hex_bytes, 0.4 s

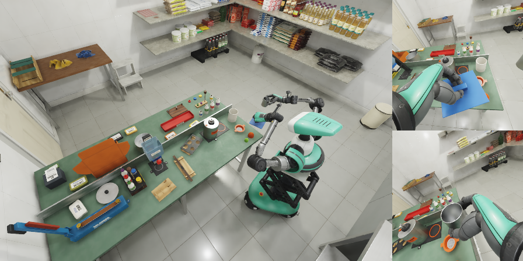R 628 1062 1219, -85 52 -14, -16 0 99, 51, tips 15 13 124, 24 78 125, 6 79 125, -10 43 56, -22 42 51. L 491 1007 950, 21 91 36, 85 1 -52, 11, tips 14 -34 124, 23 -59 125, 7 -60 125, -10 -43 56, -22 -42 51. Base. Camera 2216, 0 77 64, 100 -1 0

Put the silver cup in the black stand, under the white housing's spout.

800800800800800800A06800800800800800800800800800800800800800800800800800800800800800FFF80D8048008077EE80880080080080080080080080080078B98379F
